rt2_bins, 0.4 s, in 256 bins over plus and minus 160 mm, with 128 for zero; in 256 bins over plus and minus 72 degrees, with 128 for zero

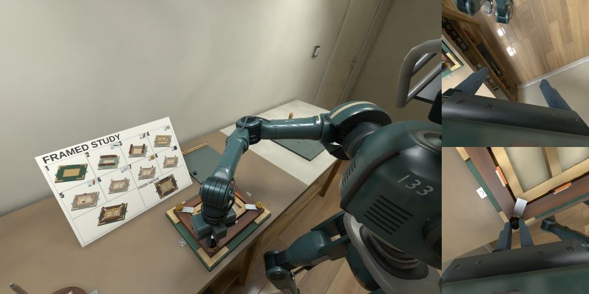R 464 -19 878, 0 -1 -100, -90 -44 0, 17. L 349 290 1056, 0 0 -100, 0 100 0, 110. Base. Camera 482 296 1432, -6 -82 -57, -100 3 6

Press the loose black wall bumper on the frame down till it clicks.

0 129 128 132 128 128 128 185 128 128 128 128 128 128 0 128 128 128
